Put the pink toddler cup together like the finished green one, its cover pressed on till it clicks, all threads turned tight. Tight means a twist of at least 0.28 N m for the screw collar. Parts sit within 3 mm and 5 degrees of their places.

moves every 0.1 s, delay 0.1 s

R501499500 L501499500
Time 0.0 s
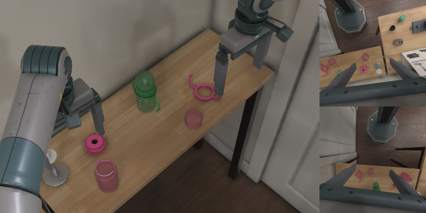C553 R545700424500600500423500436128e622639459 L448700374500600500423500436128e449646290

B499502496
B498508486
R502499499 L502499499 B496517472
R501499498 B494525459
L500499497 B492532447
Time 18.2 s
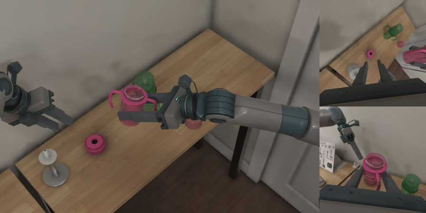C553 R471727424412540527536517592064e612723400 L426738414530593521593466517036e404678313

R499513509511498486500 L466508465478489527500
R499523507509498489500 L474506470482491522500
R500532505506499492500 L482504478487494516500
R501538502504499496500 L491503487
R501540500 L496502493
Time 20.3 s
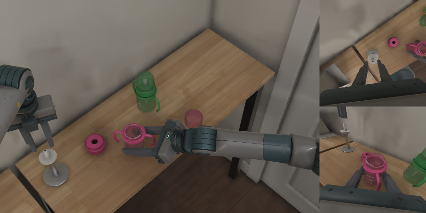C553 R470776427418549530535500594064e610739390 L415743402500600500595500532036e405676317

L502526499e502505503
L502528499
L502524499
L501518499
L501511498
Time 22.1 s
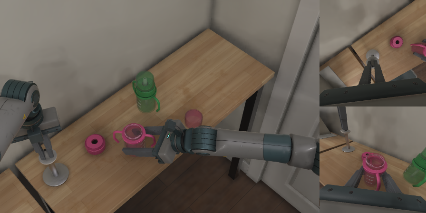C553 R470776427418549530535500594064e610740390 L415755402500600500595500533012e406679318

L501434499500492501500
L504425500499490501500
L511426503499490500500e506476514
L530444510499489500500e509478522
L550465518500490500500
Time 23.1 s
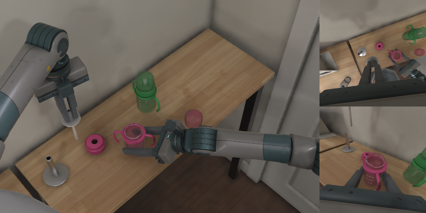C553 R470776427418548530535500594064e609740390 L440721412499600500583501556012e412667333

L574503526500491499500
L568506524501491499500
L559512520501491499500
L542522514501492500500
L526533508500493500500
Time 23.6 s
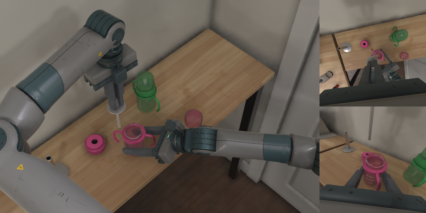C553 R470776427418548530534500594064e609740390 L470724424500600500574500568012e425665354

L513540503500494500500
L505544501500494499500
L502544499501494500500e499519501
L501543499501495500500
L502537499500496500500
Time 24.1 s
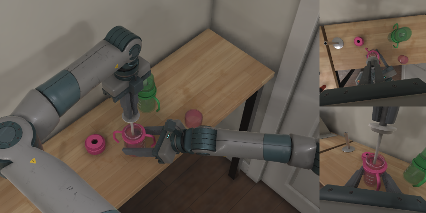C553 R470776427418549530535500594064e609740390 L475741426500600500567500574012e426673356

L501528499500496500500
L501516499
L501507499
hold
hold
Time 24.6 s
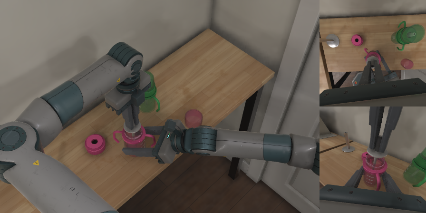C553 R470776427418549530535500594064e609740390 L475751426500600499564500577012e426676356

hold
hold
L501501499
L502503499
L502505499
L502506499
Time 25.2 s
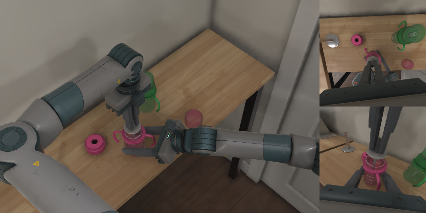C553 R470776427418549530535500594064e609740390 L475752425500600499564501577012e426677356

L501506499
L501506499
L501506499
L501506499
L501504499
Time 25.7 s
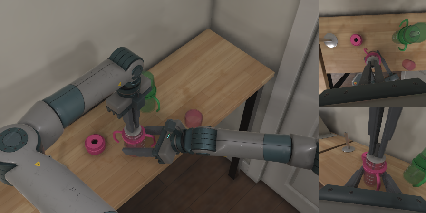C553 R470776427418549530535500594064e609740390 L475755425500600499564500577012e426679356

hold
hold
L501501499500500500516
hold
hold
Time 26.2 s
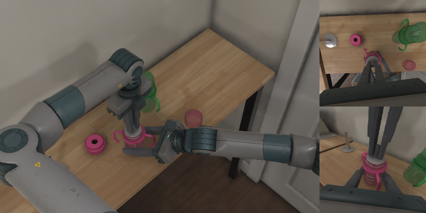C553 R470776427418549530535500594064e609740390 L475756425500600500564500577028e426679356

hold
L501495499
L501482499500498500500
L498469500500495500540
L486464501500490500540
L472471502500486500540
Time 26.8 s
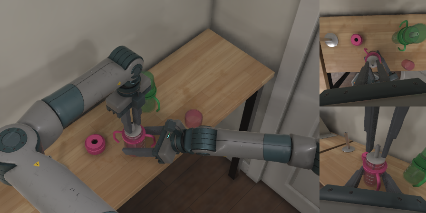C553 R470776427418549530535500594064e609740390 L475750425500600500562500579054e426676356

L457497503500485500522
L449522504500486500500e489509486
L445541504500487500500
L446547504500488501500
L453545503500489501500
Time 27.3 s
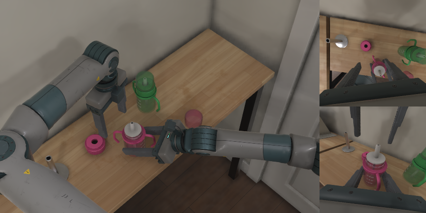C553 R470776427418549530535500594064e609740390 L458752427501600499546500589090e422677351

L462540502501491501500
L476533501501493501500
L487525500501495501500
L495514499
hold
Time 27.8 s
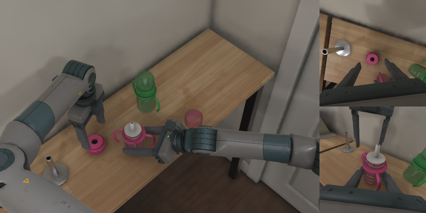C553 R470776427418549530535500594064e610740390 L443769428500600499534500594090e420685348

hold
hold
L501500500
L501508500
L501518500
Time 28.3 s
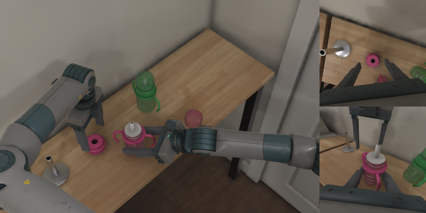C553 R470776427418549530535500594064e610740390 L443770428500600500534500594090e420685348

L501526499
L501529499
L501525499
L501519499
L501511499
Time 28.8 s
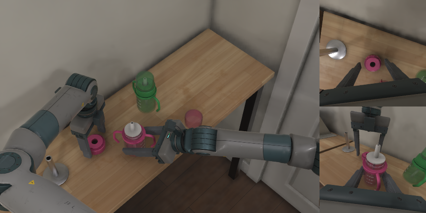C553 R470776427418549530535500594064e610740390 L443782428500600500534500594090e421691349

hold
hold
hold
hold
L501498499500500500460
L501498499500500500460
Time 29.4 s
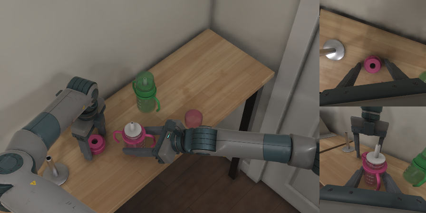C553 R470776427418549530535500594064e610740390 L443783428500600500534500594090e421692349

L501498499500500500475
hold
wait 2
L501486500500498500500
L501471500500495500500
L502451500500492500500e497477499
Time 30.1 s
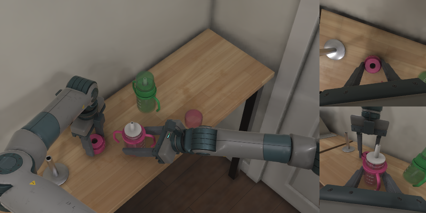C553 R470776427418549530535500594064e610740390 L443780428500600500532500595063e421690349

L503439498500490500500
L511432498500488500500
L521432497500487500500
L535437496499487500500
L547445495499487500500
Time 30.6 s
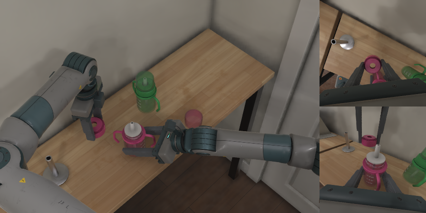C553 R470776427418549530535500594064e610740390 L449754428500600501516499599063e419679347

L556454495499487500500
L560462494499488500500e516481520
L556477495500488500500
L548493495500489499500
L532513496500490499500
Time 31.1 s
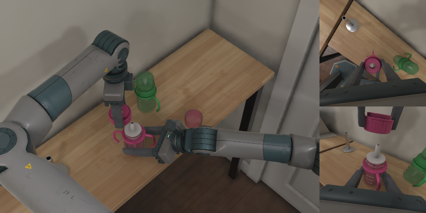C553 R470776427418548530534500594064e609740390 L471741426499600500498500600063e425672354

L518526497500491499500
L507529498500493500500
L503524499500495500500
L502514499
L501506499
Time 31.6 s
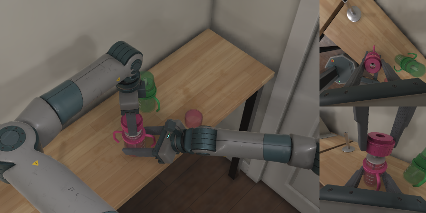C553 R470776427418549530535500594064e609740390 L475751426500600500489500599063e426676356

hold
hold
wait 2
L501501499
L501504499
L501506499
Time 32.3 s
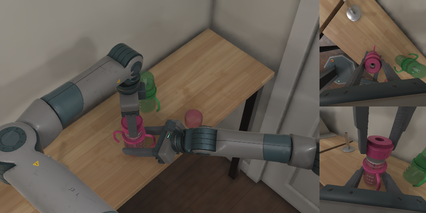C553 R470776427418549530535500594064e609740390 L475752426500600500489500599063e426677356

L501506499
L502506499
L502506499
L501506499
L501506499
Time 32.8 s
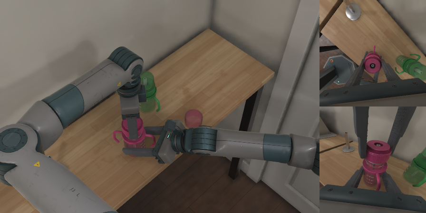C553 R470776427418549530535500594064e609740390 L475755426500600500489500599063e426679356

L501507499
L501507499
L501507500
L501506500
L501506500
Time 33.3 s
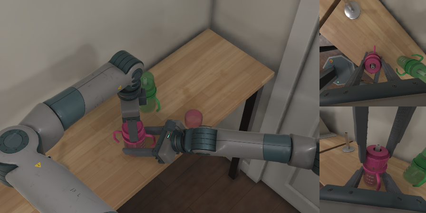C553 R470776427418549530535500594064e609740390 L475758426500600500489500599063e426680357

L501504499
L501502499
hold
hold
L501501499500523500500
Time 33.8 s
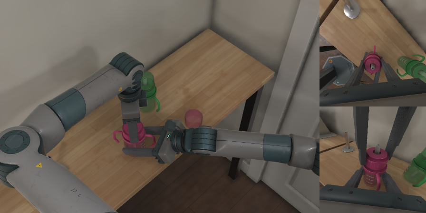C553 R470776427418549530535500594064e609740390 L475759426500600500489500599063e426681357

L500501499500546500500e501500501
L500502499500565500500
L500502499500571500500
Re499499501 L500502499500573500500e501500501
L500502499500574500500
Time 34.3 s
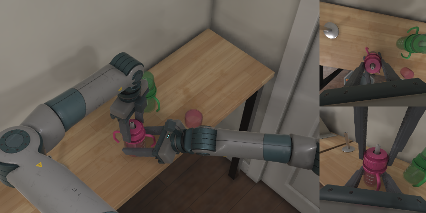C553 R470776427418549530535500594064e609739390 L475759425500600500555500583063e426681357

L500502499500574500500
L500502499500574500500
L500502499500574500500e500500500
L500502499500574500500
L500502499500574500500
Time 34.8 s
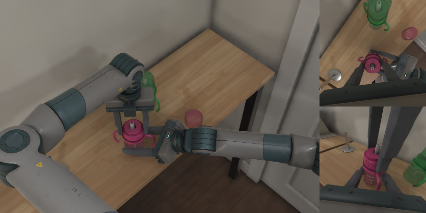C553 R470776427418549530535500594064e609739390 L475759425500600500600500495063e426680357

L500502499500574500500
L500502500500574500500
L500502500500574500500e501501501
L500502500500574500500
L500502500500575500500
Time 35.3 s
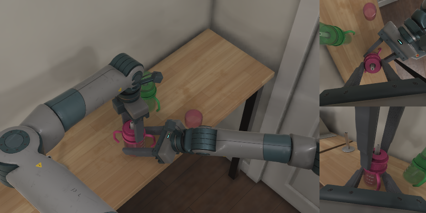C553 R470776427418549530535500594064e609739390 L475760426500600500537500407063e426680357

L500502500500575500500
Re499499502 L500502500500574500500e502500502
L501502500500574500500
R501500499 L501502500500574500500
L501502500501574500500
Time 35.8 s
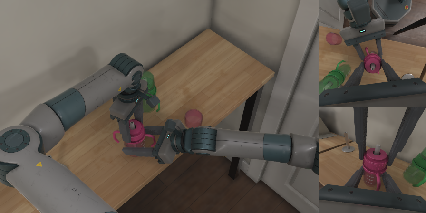C553 R470776427418549530535500594064e609739390 L475760426500600500446500416063e426680357

L501502500501574500500
L501502499501574500500e501499502
L501502499500572500500
L501502499500563500500
L501502499500551500500
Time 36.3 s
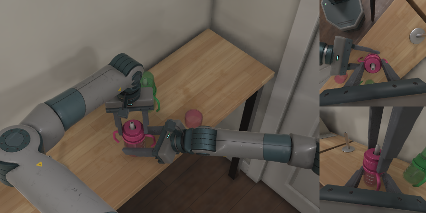C553 R470776427418549530535500594064e609740391 L475760426500600500401500511063e426680357

L501502499501533500500
hold
hold
hold
L501501499500501500500
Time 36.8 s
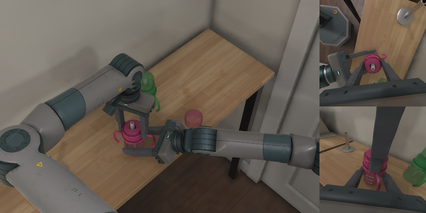C553 R470776427418548530535500594064e609740391 L475760426500600500408500539063e426680357

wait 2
L501500499500500500514
L501499499
hold
L501497499500497500500
L501498499500477500500
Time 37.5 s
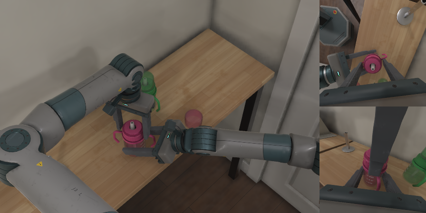C553 R470776427418548530535500594064e609740391 L475760426500600500408500539077e426680357

L501498499500455500500
L501499499500438500500
L501498499500430501500e501499501
L500498499500428501500
L501498499500427500500
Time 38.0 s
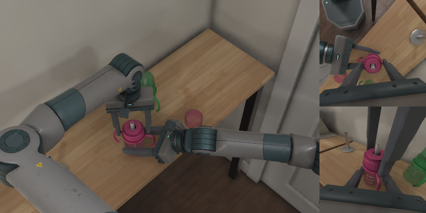C553 R470776427418548530535500594064e609739391 L475760426500600500405500470077e426680357

L501499499500427500500
L501499499500427500500e500500500
L501499499500427500500
L501499499500427500500
L501499499500427500500
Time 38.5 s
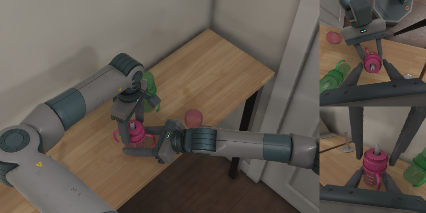C553 R470776427418548530535500594064e609739391 L475760426500600500467500406077e426680357

L501499499500427500500e501499502
L500499499500427500500
L501498499500427500500
L501498499500427500500
L501499499500427500500
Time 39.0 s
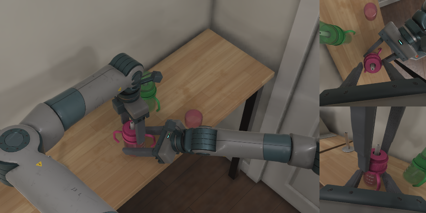C553 R470776427418548530535500594064e609740391 L475760426500600500572500431077e426680357

L501499499500427501500
L501499500500427501500e501500501
L501499500500427501500
L501499499500427500500
L501499499500428500500
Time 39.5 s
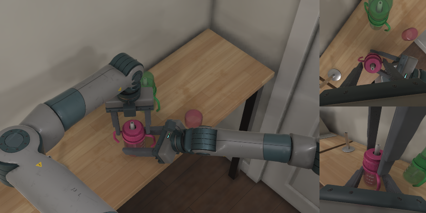C553 R470776427418548530535500594064e609739391 L475759426500600500596500527077e426680357

L501499499500433500500e500500500
L501499499500442500500
L501499499500461500500
L501499499500480501470
hold
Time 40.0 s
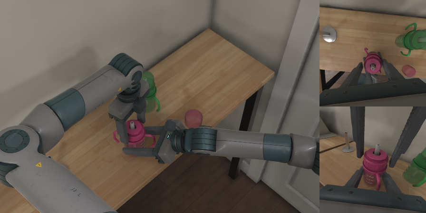C553 R470776427418548530535500594064e609739391 L475760425501600500549500587077e426680356

L501499499500498500500
hold
hold
hold
L501499499500523501500
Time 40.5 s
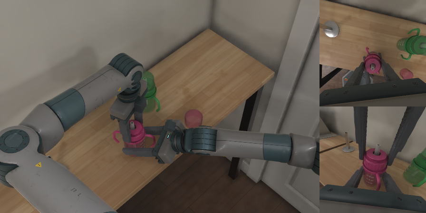C553 R470776427418548530534500594064e609739391 L475760426500600500544500590062e426680356

L501499499500547501500
L501499499500565500500
L501499499500571500500e501499501
L501499499500573500500
L501499499500574500500
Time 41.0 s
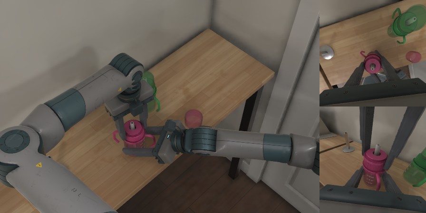C553 R470776427418548530535500594064e609739390 L475760426500600500592500540063e426680357

L501499499500574500500
L501499499500574500500
Re498498502 L501499499500574500500e501499501
L501499499500574500500
L501499499500574500500
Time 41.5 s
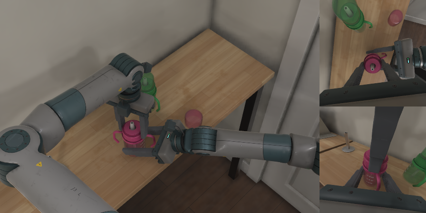C553 R470776427418549530535500594064e609739390 L475760426500600500580500441063e426680357

L500499499500574500500
L500499499500574500500
L500499499500574500500e500500500
L500499499500574500500
L500499499500574500500
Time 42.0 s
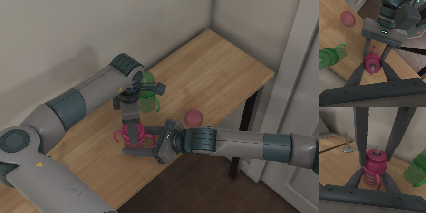C553 R470776427418549530535500594064e609739391 L475760425500600500499500400063e426680357

L500499499500574500500e501498502
L500499499500574500500
L501499499500572500500
L501499499500562500500
L501499499500550500500
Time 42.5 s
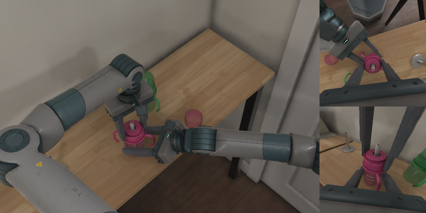C553 R470776427418549530535500594064e609739391 L475760425500600500409500459063e426680356

L501499499500537500500
L501499499500527500500
L501499499500519500500
L501499499500513500500
L501499499500508500500
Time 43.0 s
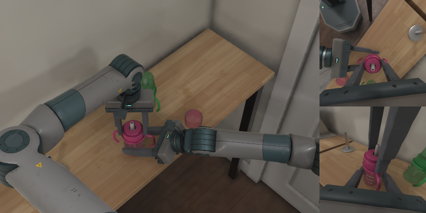C553 R470776427418549531535500593064e609740390 L475760425500600500400500502062e426680356

hold
hold
hold
L501499499500502500517
hold
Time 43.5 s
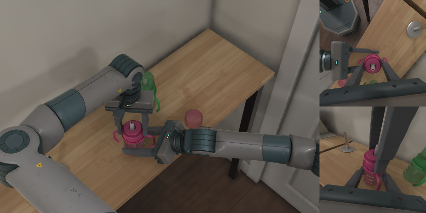C553 R470776427418549531536500593064e609740390 L475760425500600500400500508074e426680356

hold
hold
L501496500
L501484500
L502468500e502482502
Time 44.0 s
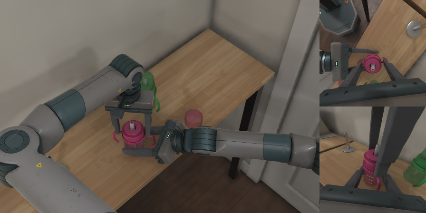C553 R470776427418548530535500594064e609740391 L475760425500600500400500509079e426680356

L505450501e504475504
L512445505500500500507
L529462514
L545488523
L557511529
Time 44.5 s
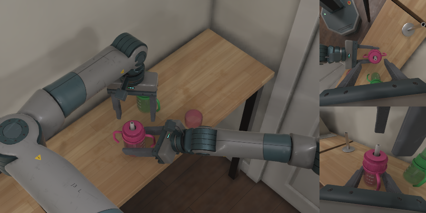C553 R470776427418548530535500594064e609739391 L482743429500600500400500509086e431672361

L561524531500501500500
L562529531
L561530530e554517540
L561531530501501500500e558516539
Re499499500 L558531529e558518534
